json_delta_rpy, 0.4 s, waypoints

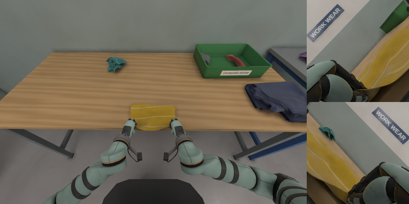R 412 -89 28, 54 8 -84, 83 11 55, 0, tips 14 35 105, 17 41 105, 6 41 106. L 413 91 29, 54 -8 -84, -83 12 -55, 0, tips 13 -35 105, 18 -42 106, 5 -39 105. Base. Head 0 43. Camera 150 0 542, 62 0 -78, 0 -100 0

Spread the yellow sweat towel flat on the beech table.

{"right": {"position": {"x": 21.9, "y": -3.0, "z": 49.6}, "rotation": {"roll": 0.0, "pitch": -2.0, "yaw": -0.5}, "thumb": {"thumb_x": 2.6, "thumb_y": 26.8, "thumb_z": -13.3}, "index": {"index_x": -1.7, "index_y": -15.8, "index_z": -8.3}, "middle": {"middle_x": -1.6, "middle_y": -9.8, "middle_z": -5.5}}, "left": {"position": {"x": 21.8, "y": 2.6, "z": 48.8}, "rotation": {"roll": -0.6, "pitch": -1.6, "yaw": 0.8}, "thumb": {"thumb_x": 3.2, "thumb_y": -26.3, "thumb_z": -12.6}, "index": {"index_x": -2.6, "index_y": 18.3, "index_z": -8.8}, "middle": {"middle_x": -0.7, "middle_y": 7.5, "middle_z": -4.6}}, "base": {"forward": 0.0, "left": 0.2, "turn_left": 0.0}}
